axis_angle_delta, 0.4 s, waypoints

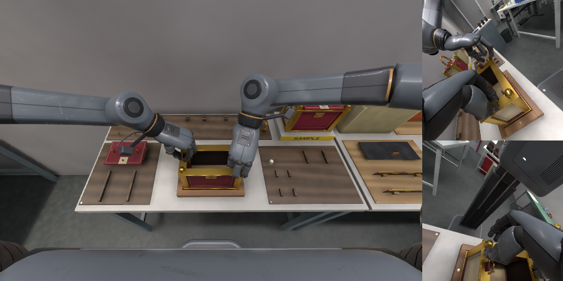R 353 -93 939, -1 1 -100, -94 34 1, 24, tips 17 27 124, 25 68 125, 6 67 124, -13 40 65. L 393 87 927, 0 0 -100, 0 100 0, 0, tips 17 -37 123, 24 -52 124, 6 -53 124, -14 -43 56. Base. Head 0 55. Camera 121 -1 1405, 57 0 -82, 0 -100 0

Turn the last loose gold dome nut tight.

right position: 0.2 0.1 -0.1; rotation: -0.01 -0.01 1.00 48.2; gripper: 2.5; thumb: 0.0 0.0 0.0; index: 0.0 0.1 0.0; middle: 0.0 0.1 0.0; ring: 0.0 0.0 0.2
left position: 0.1 0.1 -0.5; rotation: 0.08 0.46 0.88 0.3; thumb: 0.8 -3.7 -2.0; index: -0.2 2.2 -1.2; middle: 0.0 1.8 -1.0; ring: 0.0 0.0 0.0
base: 0.0 0.0 0.0
head: 0.1 0.0
